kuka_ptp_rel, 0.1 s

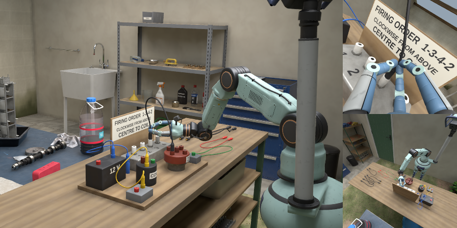R joints 27 61 85 118 77 -68, 696 -131 999, 85 53 -1, 52 -85 10, 0, tips 0 -14 147, 6 2 149, -3 1 148. Torso joints 311. Base. Camera -250 1279 1491, 50 -83 -24, -85 -52 3

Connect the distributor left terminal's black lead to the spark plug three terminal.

PTP_REL {A1 -0.03, A2 0.34, A3 -0.22, A4 0.05, A5 0.03, A6 -0.11}
GRIP(59.2)
